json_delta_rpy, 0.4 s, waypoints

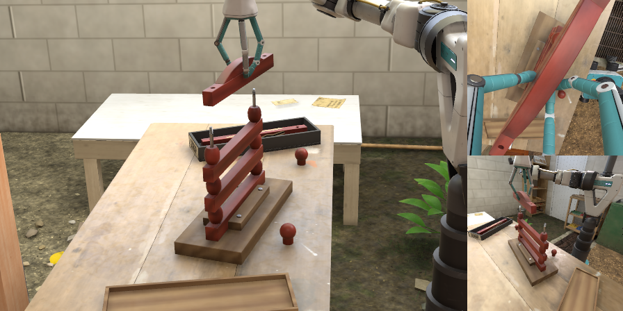R 496 -315 1087, 0 -1 -100, -90 43 0, 17, tips 0 -21 198, 3 12 194, -5 12 195. Base. Camera 494 1457 1612, 2 -92 -39, -100 0 -4

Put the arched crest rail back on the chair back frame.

{"arm": {"position": {"x": 18.5, "y": 79.9, "z": -6.3}, "rotation": {"roll": 0.3, "pitch": -0.4, "yaw": 4.5}, "grip": 0.21, "thumb": {"thumb_x": 0.0, "thumb_y": 37.4, "thumb_z": -16.2}, "index": {"index_x": -27.1, "index_y": -27.8, "index_z": -19.0}, "middle": {"middle_x": 28.7, "middle_y": -25.4, "middle_z": -18.9}}}
